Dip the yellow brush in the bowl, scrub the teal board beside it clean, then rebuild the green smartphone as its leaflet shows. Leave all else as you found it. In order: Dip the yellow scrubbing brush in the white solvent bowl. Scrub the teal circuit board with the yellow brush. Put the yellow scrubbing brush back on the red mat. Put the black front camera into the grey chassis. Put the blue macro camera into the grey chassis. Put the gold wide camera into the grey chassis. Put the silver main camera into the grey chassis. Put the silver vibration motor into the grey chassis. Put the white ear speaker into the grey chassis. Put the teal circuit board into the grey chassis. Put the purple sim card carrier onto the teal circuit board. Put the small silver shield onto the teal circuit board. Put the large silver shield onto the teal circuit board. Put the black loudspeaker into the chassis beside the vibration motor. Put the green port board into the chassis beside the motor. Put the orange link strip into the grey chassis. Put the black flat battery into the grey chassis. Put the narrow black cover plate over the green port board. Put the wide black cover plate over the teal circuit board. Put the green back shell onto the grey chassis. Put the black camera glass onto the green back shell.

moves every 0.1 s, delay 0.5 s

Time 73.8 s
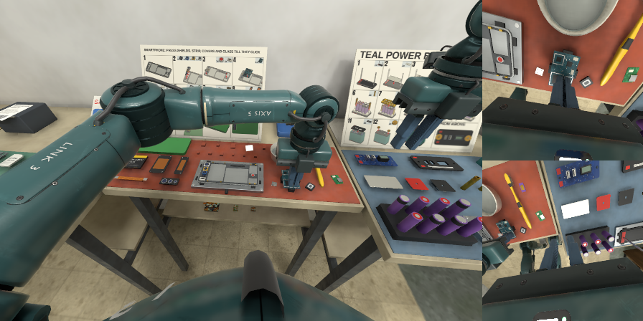C543 R583559319500600499600500492020e624529262 L533593323500600499600500491003e459534311

L452499506
L449500506
L449500506
L449500505
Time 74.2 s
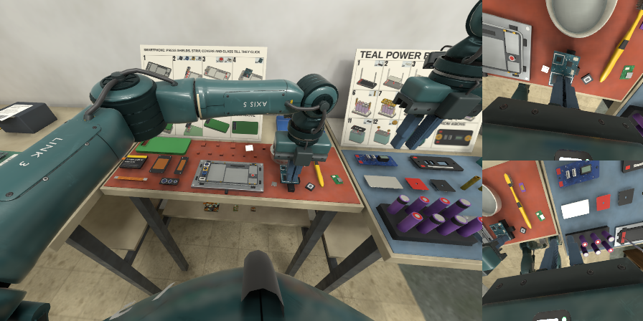C542 R585558325500600499600500494020e627528268 L530587328500600499600500493003e457531315

L450500505
L451501505
L458501505
L465502504
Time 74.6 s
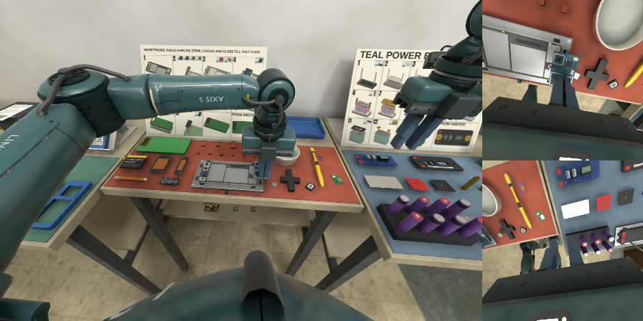C543 R583559319500600499600500492020e624529261 L508587326501600499600499491003e434531312

L478507503
L488511502e490502496
L496508501
hold
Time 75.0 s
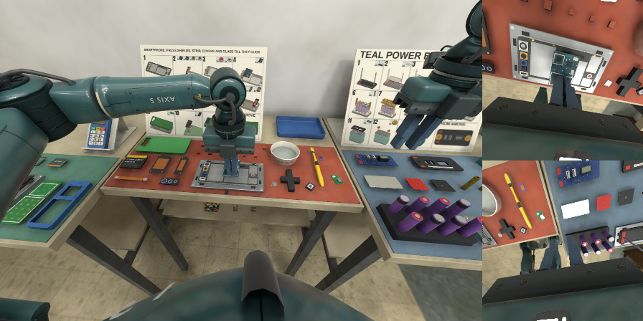C543 R583559319500600499600500492020e624529261 L488587328501600499600499491003e416532309

L500500500
hold
hold
hold
